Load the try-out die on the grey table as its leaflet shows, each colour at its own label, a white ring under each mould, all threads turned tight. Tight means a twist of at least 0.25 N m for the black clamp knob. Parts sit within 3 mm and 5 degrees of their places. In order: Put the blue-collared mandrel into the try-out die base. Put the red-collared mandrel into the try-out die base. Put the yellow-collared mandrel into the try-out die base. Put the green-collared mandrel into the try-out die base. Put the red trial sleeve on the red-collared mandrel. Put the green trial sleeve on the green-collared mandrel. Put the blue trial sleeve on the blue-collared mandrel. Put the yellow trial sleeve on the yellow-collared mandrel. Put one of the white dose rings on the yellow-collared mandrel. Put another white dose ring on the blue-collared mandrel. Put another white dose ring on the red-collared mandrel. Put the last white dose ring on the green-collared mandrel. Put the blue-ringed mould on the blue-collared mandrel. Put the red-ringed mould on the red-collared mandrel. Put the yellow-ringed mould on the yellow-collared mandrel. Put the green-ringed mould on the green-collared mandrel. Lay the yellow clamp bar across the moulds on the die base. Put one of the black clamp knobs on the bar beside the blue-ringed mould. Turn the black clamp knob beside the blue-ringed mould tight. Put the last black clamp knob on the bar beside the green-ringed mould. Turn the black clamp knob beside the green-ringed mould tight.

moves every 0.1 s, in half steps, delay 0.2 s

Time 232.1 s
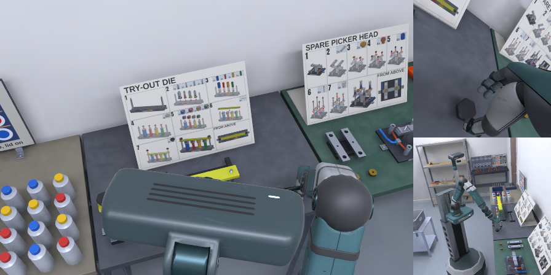C550 R568777424501600500520500598052t515513624i521580626m504580625e554656341

R500530500t500502500i500499500m500499500
R500518500t500507500i500495500m500497500
Rt500499500i499500500m500499500
Ri500501500
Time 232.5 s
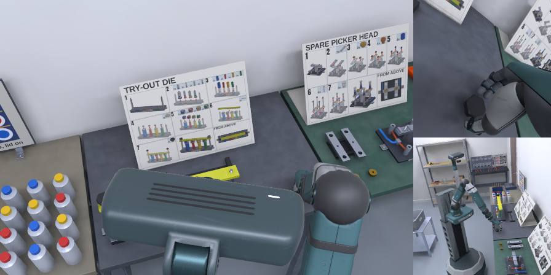C550 R567784424501600500519500598046t515517624i521578626m504579625e555658346

Rt500504500i500494500m500493500
Rt500509500i500495500m500489500
Rt500506500i500494500m500495500
Rt500499500i500498500
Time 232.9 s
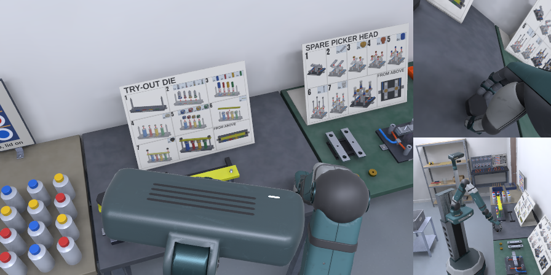C550 R567785424501600500519500598040t515519624i521574626m504574625e555659347

Rt500505499i500494499m500499499
Rt501512498i500491498m500496499
R500496500t501514497m500496499
R498484499t501511498i499493498m500497499
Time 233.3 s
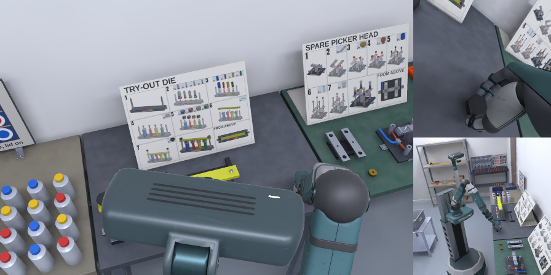C550 R567785424501600500519500598036t515521624i521571626m504571625e555659347

R492466501500498500500t501511498i499492498m500496499
R478444505500494500500
R463428509500492500500
R444424509500488500500
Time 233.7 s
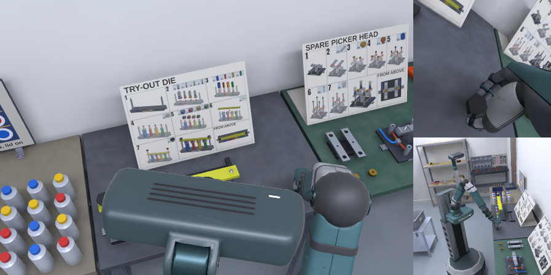C550 R566779424501600500518500598034t515522624i521571625m504571625e554657344

R429428513500484500500
R419434512500482500500t501512498
R414440509500482500500t501514497i500490498m500496499
R411440506500480500500t501516497m500495499
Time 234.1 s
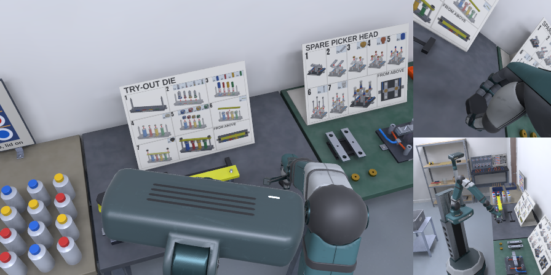C550 R553763426501600500508500600034t515522624i521571625m504570625e549651334

R411440503499480502500i499489498
R409442499499482502500
R408444496500480500500
R413450495500482500500
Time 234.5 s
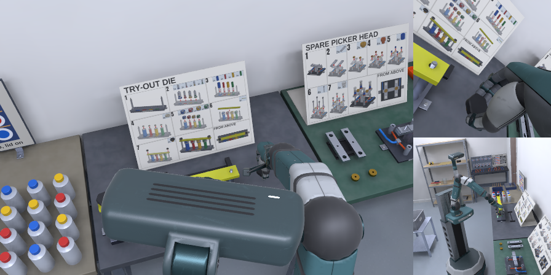C550 R535750427501600500493500600033t515522624i521571626m504570625e544648326

R419458492499484502500
R439478493500488500500
R459494493502492501500
R480502497
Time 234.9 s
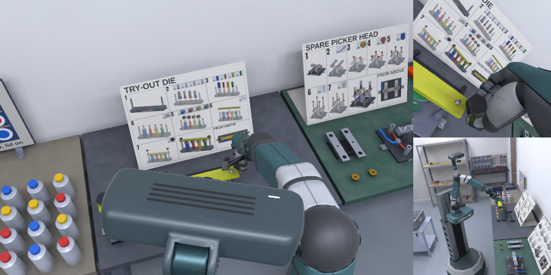C550 R518740425501600500480500598033t515522624i521571626m504570625e542647321

hold
hold
R498500499
hold
hold
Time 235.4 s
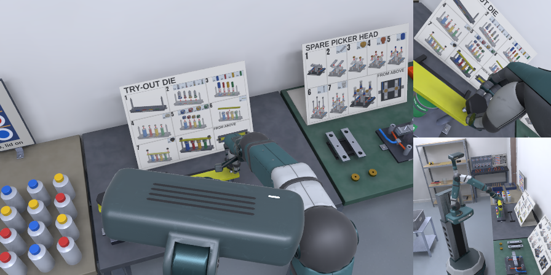C550 R514740425501600500478500597033t515522624i521571626m504570625e541647321

R498500499
R498500496
hold
R498500499
hold
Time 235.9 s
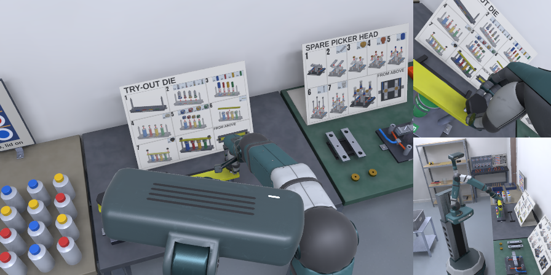C550 R514740424500600500478500597033t515522624i521571626m504570625e541647320

hold
R499502502
R498504503498498499500
R499506502
R500508500500500500500
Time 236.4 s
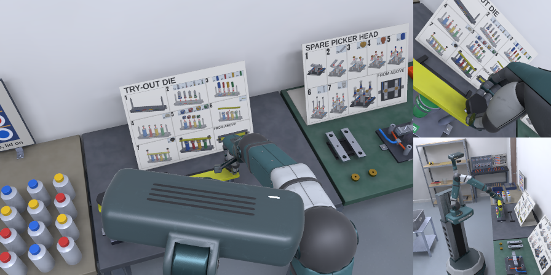C550 R513741424500600500477500597033t515522624i521571626m504570625e541647321

R500508500
R500508500
hold
hold
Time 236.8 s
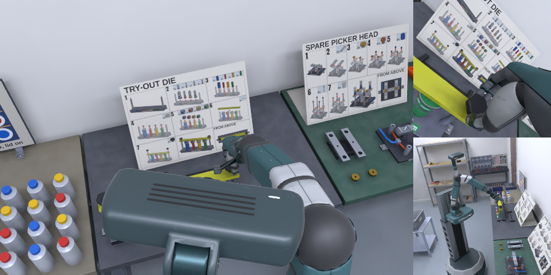C550 R513743424501600500477500597033t515522625i521571626m504570625e540647322

R500502500t501512497i500492498m501496499
Rt500504499i500497499m500499499
Rt500499500i500501500m500501500
Rt500497500i500503500m500503500
Rt500495500i500505500m500505500
Rt500494500i500507500m500508500
Rt500497500i500505500m500505500
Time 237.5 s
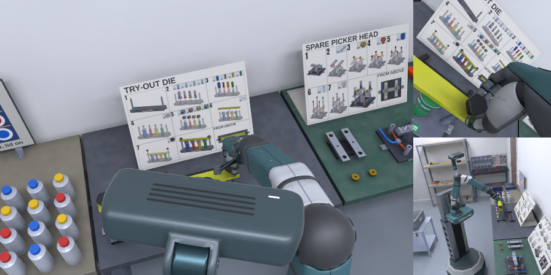C550 R513743424501600500477500597038t515519624i521573626m504572625e540647322

Ri500502500
R500500497
R497500485500498500500
R500502474
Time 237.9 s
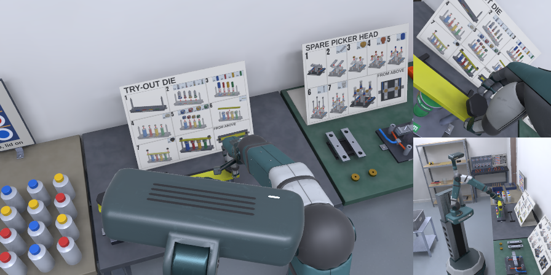C550 R513743424501600500477500597048t515515624i521578625m504578625e540647322

R536500487500508500500
R567502509500516500500t500501500i500499500m500499500
R550502537500512500500t501506499i499493499m500498499
R509500556t501511499i499491499m500497499
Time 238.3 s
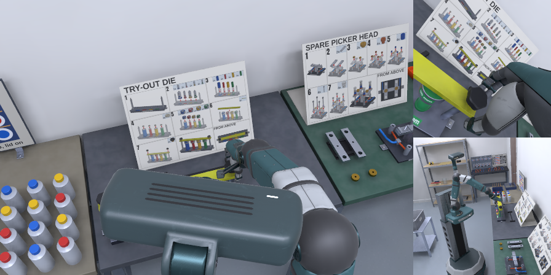C550 R517743422501600500480500598051t515515624i522583626m504579625e541646319

R464502533500494500500t501516498i499490499m500495499
R435500495500486500500t500499501i500498501m500496501
R422498479500482500500t504501500i500499500m500499500
R416498480500482500500t512497501i500503500m500499500
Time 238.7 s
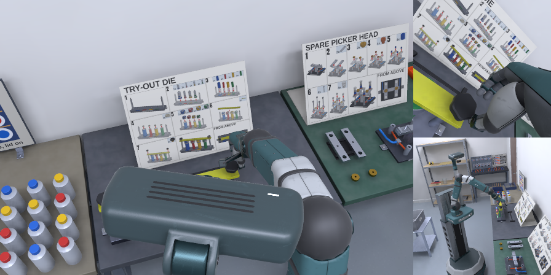C550 R516744429500600500480501598034t507524623i521571625m504576625e541648325

R449500462t512508501i500502500
R503502441t506504500
R548496462502508501500t502501500
R566498504500516500500t499500500
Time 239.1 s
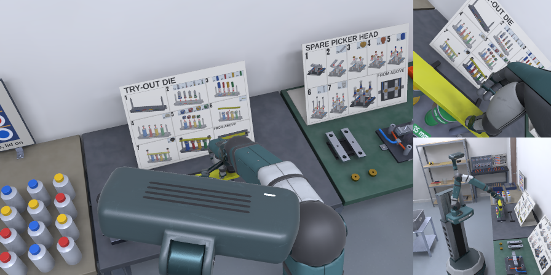C550 R504744421501600500470501596040t515519624i521574625m504574625e538648323

R582504522498520499500
R593502518498520499500m498488498
R560502534i499491500m499490499
R504502559500502500500i499492499m500498500
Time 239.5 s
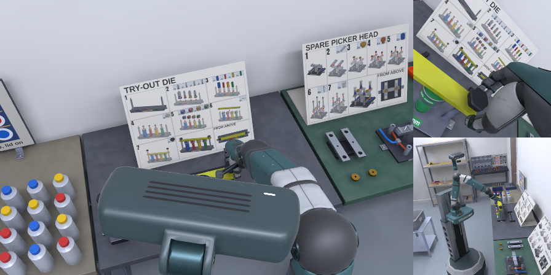C550 R515743422500600501479500598047t515520624i522582626m504581626e541646319

R459504539500494500500i500498500m500501501
R437500496500486500500
R423496478500482500500i500501500
R416498480502482501500t509504501m500501500
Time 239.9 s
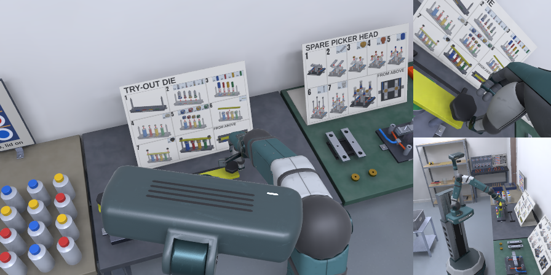C550 R516744429500600499480501598041t508518624i521573625m504573625e541648326

R450500463t511511500
R503502438t504506500
R547496460500508500500t501501500
R567498505500516500500t499499500
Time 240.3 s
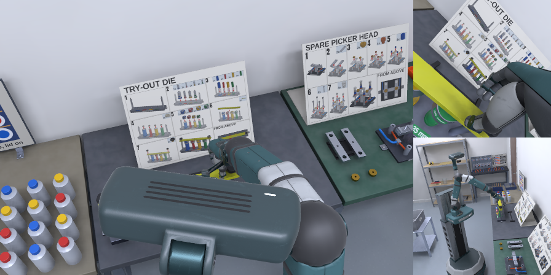C550 R504744421501600500470500596040t516520625i521574625m504575626e538648323

R584504523498520499500m499493498
R593502518497520500500t499499500m498487498
R558502533i498491500m499490498
R501500560500502500500i499493500m499498500
